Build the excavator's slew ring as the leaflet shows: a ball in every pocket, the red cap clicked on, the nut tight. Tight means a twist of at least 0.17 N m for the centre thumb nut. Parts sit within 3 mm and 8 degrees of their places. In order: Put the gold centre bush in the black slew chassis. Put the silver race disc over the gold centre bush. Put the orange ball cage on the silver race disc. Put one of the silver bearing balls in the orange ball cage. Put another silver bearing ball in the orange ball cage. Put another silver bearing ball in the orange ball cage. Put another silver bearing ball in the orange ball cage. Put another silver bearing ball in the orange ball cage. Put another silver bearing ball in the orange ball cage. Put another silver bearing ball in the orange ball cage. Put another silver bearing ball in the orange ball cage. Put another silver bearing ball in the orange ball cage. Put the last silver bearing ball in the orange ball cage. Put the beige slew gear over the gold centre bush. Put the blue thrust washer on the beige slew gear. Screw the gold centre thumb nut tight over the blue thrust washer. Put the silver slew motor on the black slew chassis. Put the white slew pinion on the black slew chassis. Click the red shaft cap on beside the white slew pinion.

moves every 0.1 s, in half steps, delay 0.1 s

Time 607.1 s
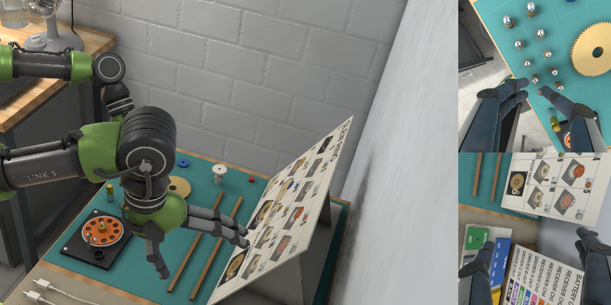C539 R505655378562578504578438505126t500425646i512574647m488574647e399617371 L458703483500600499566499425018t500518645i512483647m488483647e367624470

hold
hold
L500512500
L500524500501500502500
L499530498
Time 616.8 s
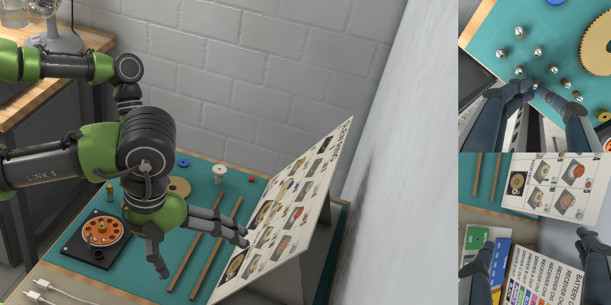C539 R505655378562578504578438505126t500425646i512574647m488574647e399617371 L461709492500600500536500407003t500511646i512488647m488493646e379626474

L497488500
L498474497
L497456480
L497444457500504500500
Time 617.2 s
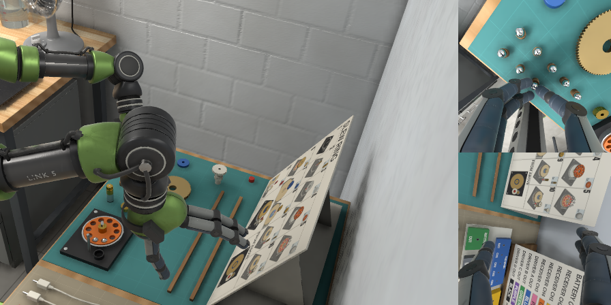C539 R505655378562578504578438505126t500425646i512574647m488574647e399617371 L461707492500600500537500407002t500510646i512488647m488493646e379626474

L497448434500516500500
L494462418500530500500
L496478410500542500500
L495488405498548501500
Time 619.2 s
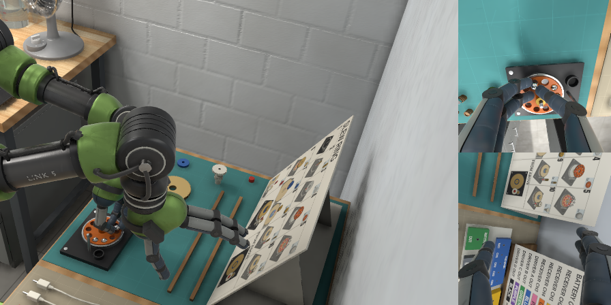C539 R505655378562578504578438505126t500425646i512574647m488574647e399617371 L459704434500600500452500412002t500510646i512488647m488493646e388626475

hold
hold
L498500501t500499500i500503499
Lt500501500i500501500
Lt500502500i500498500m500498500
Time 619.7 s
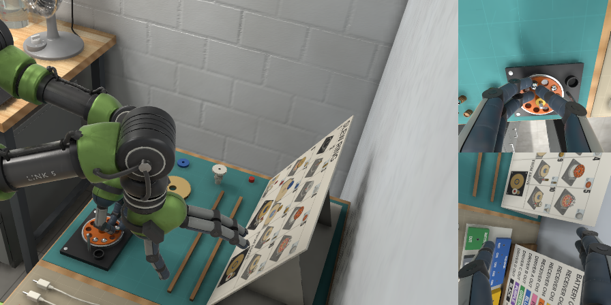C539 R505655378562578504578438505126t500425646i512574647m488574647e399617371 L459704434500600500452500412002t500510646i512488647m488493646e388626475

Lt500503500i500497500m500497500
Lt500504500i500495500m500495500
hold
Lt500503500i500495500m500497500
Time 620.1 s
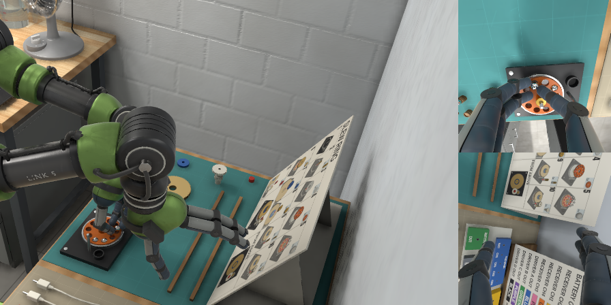C539 R505655378562578504578438505126t500425646i512574647m488574647e399617371 L459704435500600500452500412007t500513646i512486647m488491646e388626475

Lt500503500i500497500m500498500
L498492501t500506500i500496500m500496501
L498478504500498500500i500500499m500496501
L500470523500488500500t500503500i500501500
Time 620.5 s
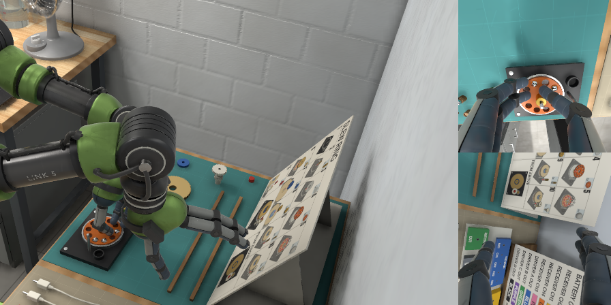C539 R505655378562578504578438505126t500425646i512574647m488574647e399617371 L459704435500600500452500412015t500516646i512481647m488487646e388626475

L501468553500476500500t500499500i500502500m500498500
L503476582500464500500
L505486600500458500500m500499500
L506494609500454500500
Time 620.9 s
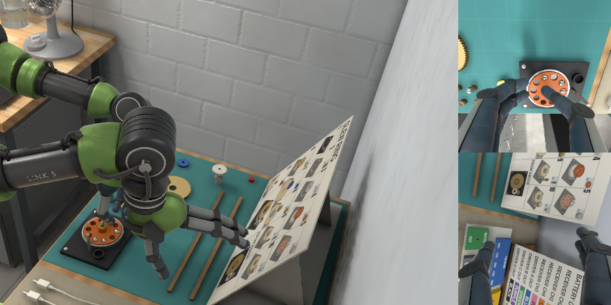C539 R505655378562578505578438505126t500425646i512574647m488574647e399617371 L460700441500600499462499408018t500519646i512482647m488484647e384626476

L506498612503454500500
L506498612503452500500
L506500612503452500500
L504500613502452499500
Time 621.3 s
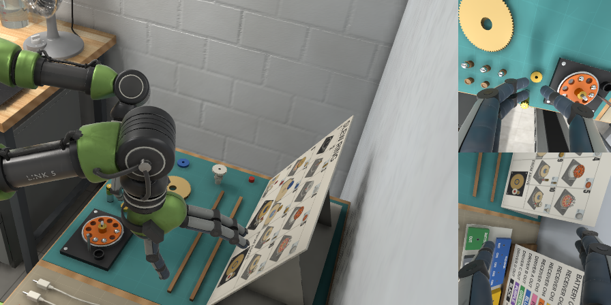C539 R505655378562578504578438505126t500425646i512574647m488574647e399617371 L461699459500600499487499401018t500518646i512483647m488484647e379626476

L506498612502454499500
L504498613503454500500
L506500612503454500500
L506504612503454500500
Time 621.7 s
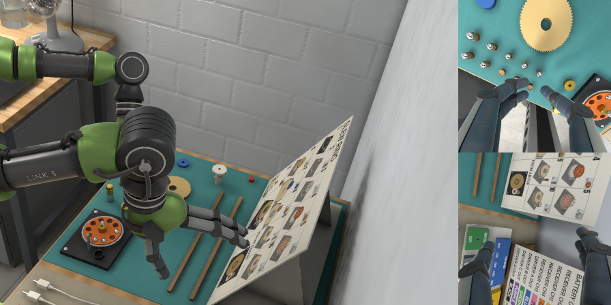C539 R505655378562578505578438505126t500425646i512574647m488574647e399617371 L462699477500600499513499401017t500518646i512483647m488484647e377626475

L508510608503454500500
L506516592503460500500
L503522566503472500500
L500520538502484499500
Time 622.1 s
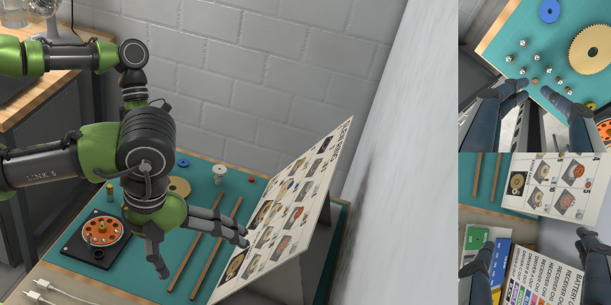C539 R505655378562578504578438505126t500425646i512574647m488574647e399617371 L463701495499600499538499408017t500518646i512483647m488484647e381626475

hold
hold
L498500501
hold
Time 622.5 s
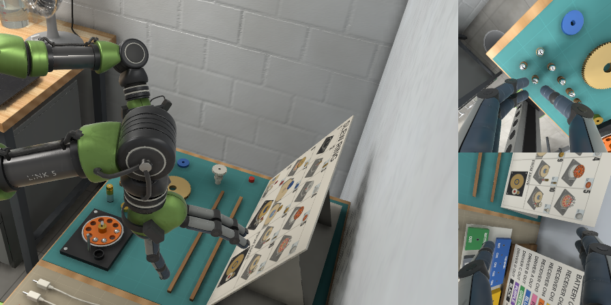C539 R505655378562578504578438505126t500425646i512574647m488574647e399617371 L463703500500600500545500411017t500518646i512483647m488484647e382626475

hold
L499512498
L499524498
L498530497
L497528500
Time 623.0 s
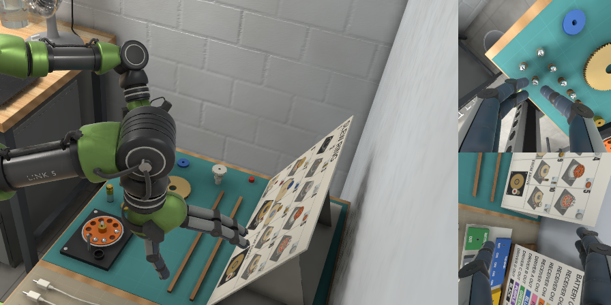C539 R505655378562578504578438505126t500425646i512574647m488574647e399617371 L464705500500600500545500410017t500518646i512483647m488484647e383626475

L497518500
hold
hold
Lt500495500i500505500m500504500
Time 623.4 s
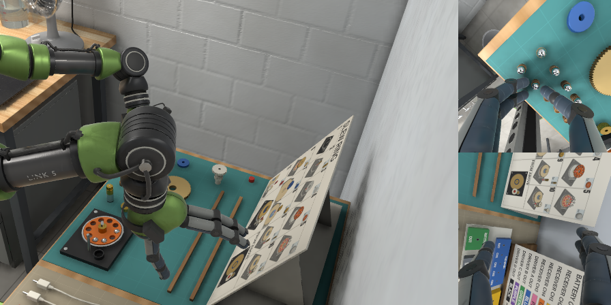C539 R505655378562578504578438505126t500425646i512574647m488574647e399617371 L463709500500600500545500410017t500518646i512483647m488484647e384626476

Li500506500m500505500
Lt500494500i500506500m500505500
Lt500494500i500506500m500505500
Lt500499500i500506500m500505500
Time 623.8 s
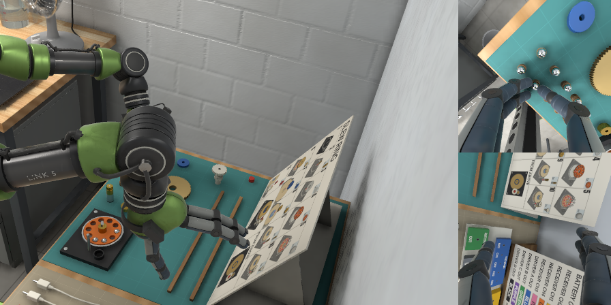C539 R505655378562578504578438505126t500425646i512574647m488574647e399617371 L463709500500600500545500410008t500513646i512488647m488488647e384626476

Li500501500m500505500
Li500501499m500505500
Lt500495498i500505498m500501499
Lt500494498m500500499
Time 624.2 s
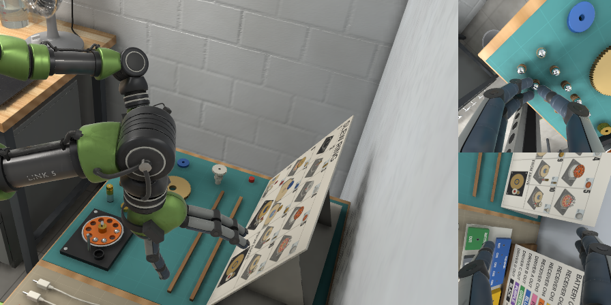C539 R505655378562578504578438505126t500425646i512574647m488574647e399617371 L463709500500600500545500410005t500513646i512489647m488493647e384626476

hold
L499496498
L497486500t500496499
L499472498
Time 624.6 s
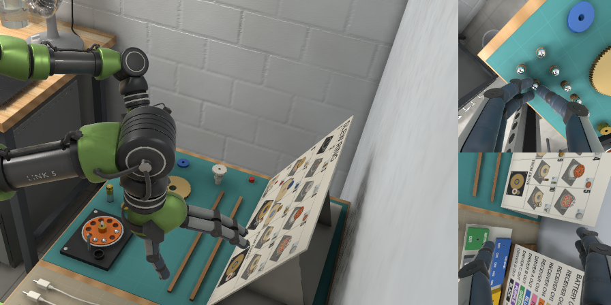C539 R505655378562578504578438505126t500425646i512574647m488574647e399617371 L464709500500600500545500410003t500511646i512489648m488493646e384626476

L498446494503496500500
L498428481504494502500
L493432445504490502500
L492452408504488502500
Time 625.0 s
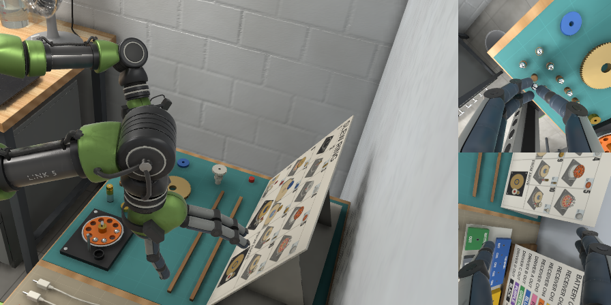C539 R505655379562578504578438505126t500425646i512574647m488574647e399617371 L464700499499600501546501411003t500511646i512489648m488493646e381626475

L487474379504488502500
L487488366504488502500
L486496361504488502500
L487498360504488502500
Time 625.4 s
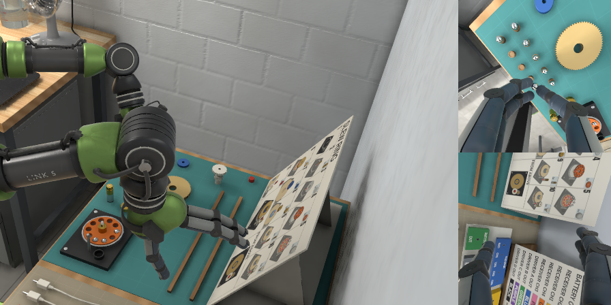C539 R505655378562578504578438505126t500425646i512574647m488574647e399617371 L462696480498600504552505415003t500511646i512489648m488493646e372625473

L489500362504488502500
L489500362503488500500
L487500360503488500500
L487500360503488500500
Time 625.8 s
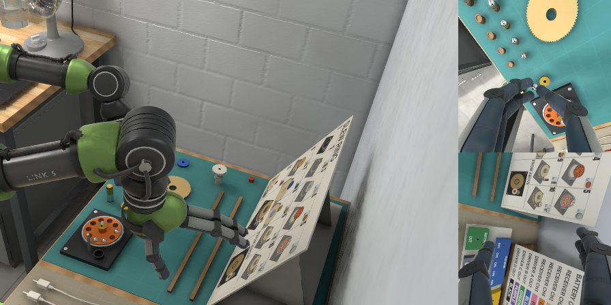C539 R505655378562578504578438505126t500425646i512574647m488574647e399617371 L460696458496600507558509419003t500511646i512489648m488493646e368624478

L487500360504488502500
L488506367504488502500
L489524392503488500500
L492540425503490500500
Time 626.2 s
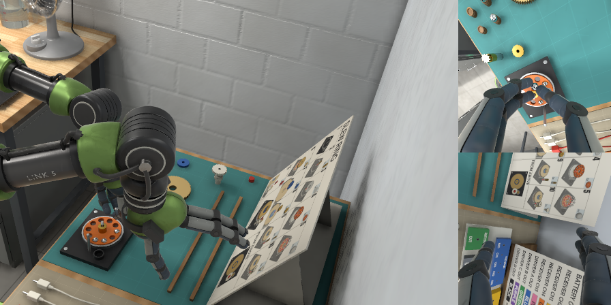C539 R505655378562578504578438505126t500425646i512574647m488574647e399617371 L459697436494599510563512423003t500511646i512489648m488493646e373625481

L494544459
L496536482
hold
hold
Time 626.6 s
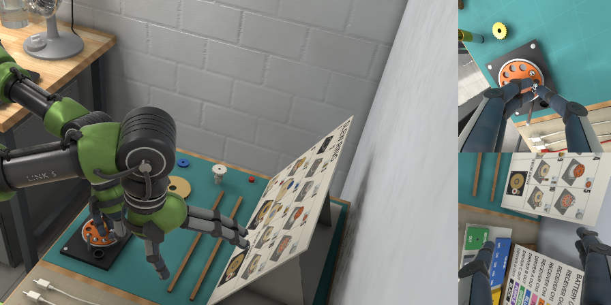C539 R505655378562578504578438505126t500425646i512574647m488574647e399617371 L458703428493599511566513426003t500511646i512489648m488493646e379626480

L500502500
L500500500
hold
hold
Lt500499500i500503499
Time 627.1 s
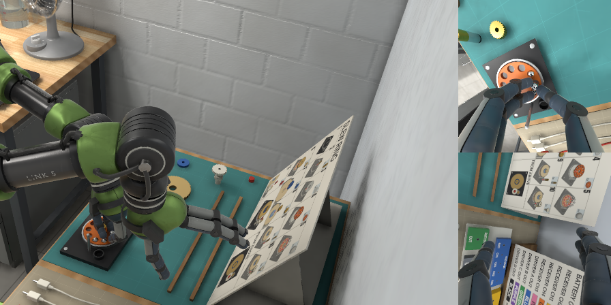C539 R505655378562578504578438505126t500425646i512574647m488574647e399617371 L458704428493599511566513426003t500511646i512489648m488493646e379626480

Lt500501500i500501500
Lt500501500i500498500m500498500
Lt500503500i500497500m500497500
Lt500504499i500496499m500495500
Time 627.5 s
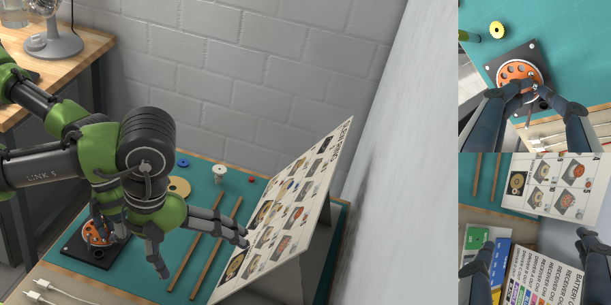C539 R505655378562578504578438505126t500425646i512574647m488574647e399617371 L458704428493599511566513426005t500513646i512488648m488493646e379626480

Lt500504500i500496500
Lt500502500i500498500m500496501
Li500500499
L497492500i500501499m500498501
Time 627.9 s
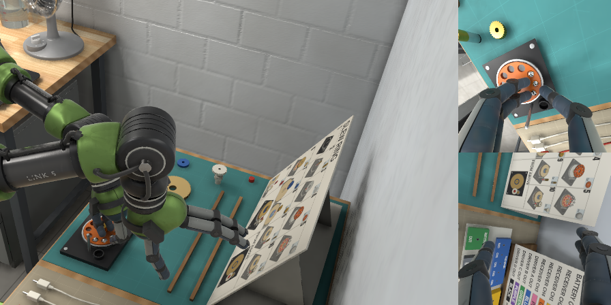C539 R505655378562578504578438505126t500425646i512574647m488574647e399617371 L458704428493599511566513426013t500516646i512484648m488488646e379626480

L497478500t500499500
L500458510499496498500t500502500i500498500m500496500
L501440527496494498500
L506440556495490496500
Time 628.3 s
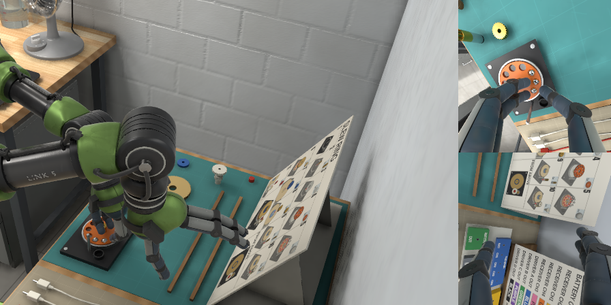C539 R505655378562578504578438505126t500425646i512574647m488574647e399617371 L458701428494599511566512426014t500516646i512485647m488486647e378626480

L509458589494490495500
L513478614494488495500
L517492629494488495500
L516500632494486495500
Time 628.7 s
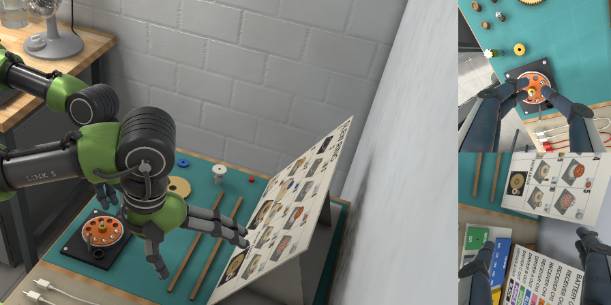C539 R505655378562578505578438505126t500425646i512574647m488574647e399617371 L460694440495600507570508429018t500518646i512483647m488483647e371625482

L518506633494486495500
L515520623495488494500
L512538607495490494500
L509550579496492495500
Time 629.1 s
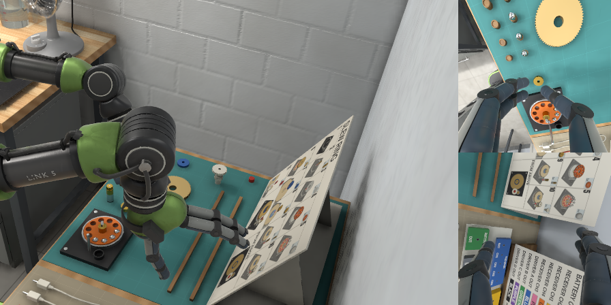C539 R505655378562578505578438505126t500425646i512574647m488574647e399617371 L463694462498600502576503435018t500518646i512483647m488483647e366624477

L505550549498494497500
L503536523
L499520506
L498508501502498499500
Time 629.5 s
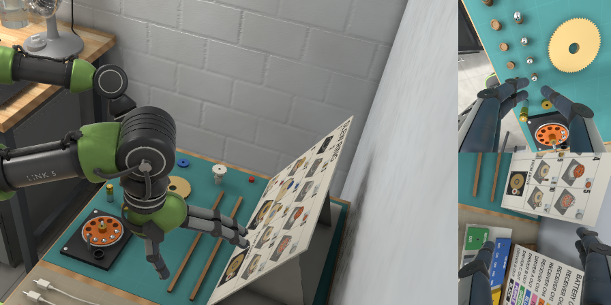C539 R505655378562578504578438505126t500425646i512574647m488574647e399617371 L464702472500600499578500437018t500518646i512483647m488483647e368624474

hold
hold
hold
L497512500
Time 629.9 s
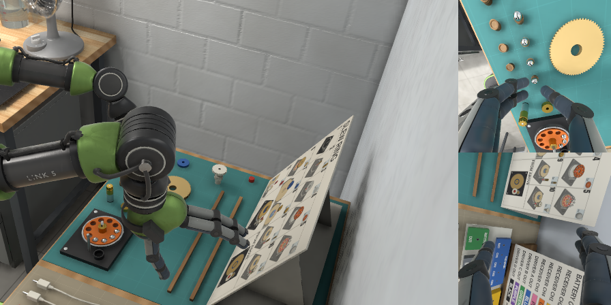C539 R505655378562578504578438505126t500425646i512574647m488574647e399617371 L465703472500600500579500438018t500518646i512483647m488483647e368624475

L497526500
L497532500
L497528500
L497516500500502500500
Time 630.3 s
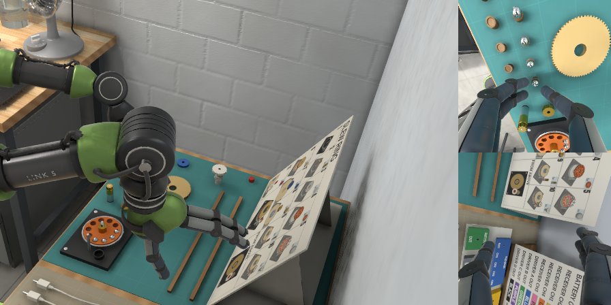C539 R505655378562578504578438505126t500425646i512574647m488574647e399617371 L464706472500600500579500438018t500518646i512483647m488483647e368624475

hold
hold
Lt500495500i500505500m500505500
Lt500494500i500506500
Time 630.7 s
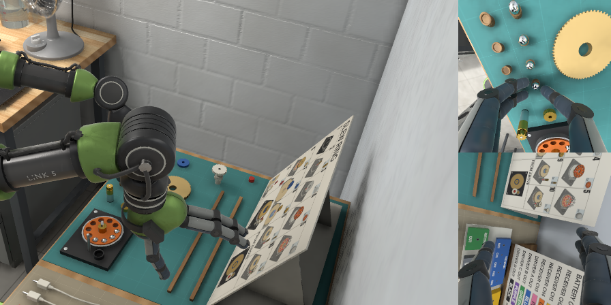C539 R505655378562578504578438505126t500425646i512574647m488574647e399617371 L464709472500600500578500438018t500518646i512483647m488483647e369625475

Lt500494500m500505500
Lt500494500i500506500m500506500
Lt500499500i500506500m500505500
Li500501499m500506500
